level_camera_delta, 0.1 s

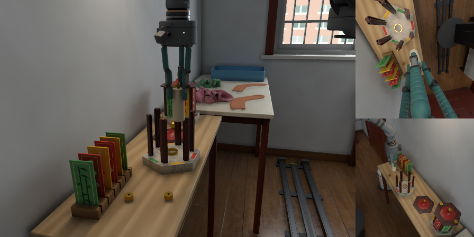R 0 181 778, -1 100 1, 97 0 25, 33. Base. Camera 1214, 0 31 95, 100 1 0

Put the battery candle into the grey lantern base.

R490476546500500500494 B500500500
